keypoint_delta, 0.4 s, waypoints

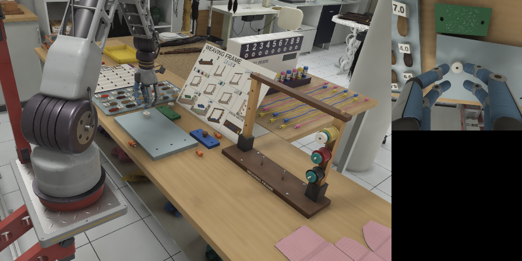R -154 567 1155, 0 100 0, 73 0 -69, 23, tips 18 -20 147, 18 19 146, -18 20 146, -18 -20 146. Base. Camera 648, 4 51 86, 100 -8 0

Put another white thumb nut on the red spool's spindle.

R502546501497500504502500497t500500500i500501500m500500500r500500500 B500500500
